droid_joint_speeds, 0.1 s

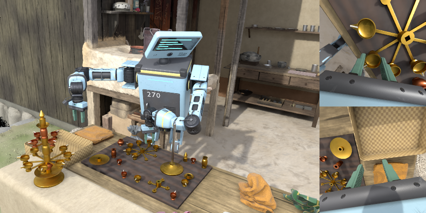R joints 104 76 -88 106 89 -89 -138, 429 -440 237, 0 0 -100, -20 -98 0, 50. L joints 74 6 -100 115 54 -93 -36, 225 -36 56, 0 0 -100, 54 -84 0, 38. Torso joints 469. Base. Camera 1765 412 900, -91 -23 -34, -26 96 5

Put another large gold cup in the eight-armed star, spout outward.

[0.00, 0.00, 0.00, 0.00, 0.00, 0.00, 0.00, 0.54, -0.05, 0.01, -0.02, -0.04, -0.05, 0.03, 0.05, 1.00, 0.000, 0.000, 0.000, 0.00]
